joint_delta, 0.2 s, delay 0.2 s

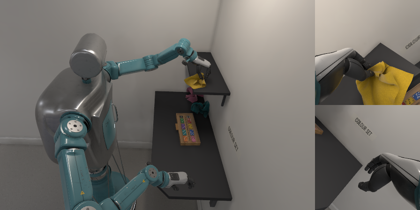R joints 65 68 -85 121 8 -45 78, 514 -260 122, 33 6 -94, 93 16 34, 42, tips 15 18 124, 21 75 125, 4 75 125. L joints 90 34 -47 85 48 -90 34, 643 240 408, 18 0 -98, -98 0 -18, 0, tips 16 -38 124, 22 -52 126, 4 -50 125. Torso joints 309. Base. Camera 384 -734 961, 0 79 -61, 100 2 3

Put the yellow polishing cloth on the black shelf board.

Rt500500500i500500500m500500500 L533444486361500520442500t505460477i495529484m501513492 B500500500
